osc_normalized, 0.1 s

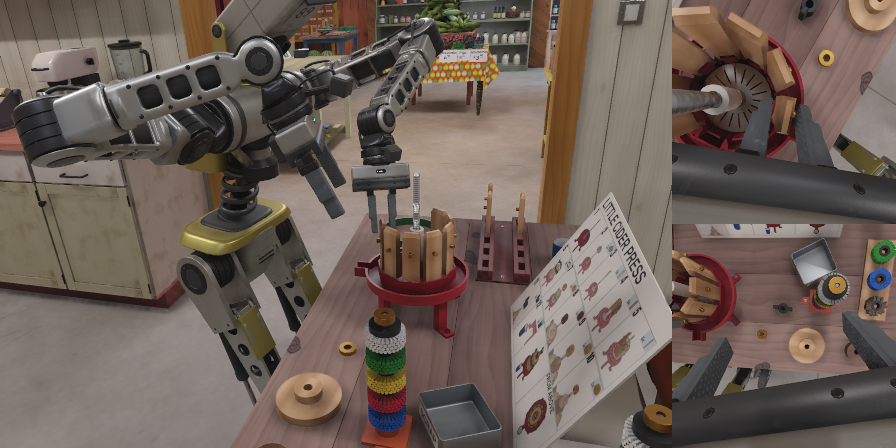R 426 -296 1126, 37 20 -91, 48 -87 0, 110. L 380 -54 961, 23 -36 -91, -84 -54 0, 24. Base. Camera 802 -896 1394, -49 77 -41, 86 51 -6

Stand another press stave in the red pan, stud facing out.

[0.000, 0.000, 0.000, 0.000, 0.000, 0.000, -1.00, -0.012, 0.025, 0.040, 0.000, 0.000, 0.000, 0.57, 0.000, 0.000, 0.000]
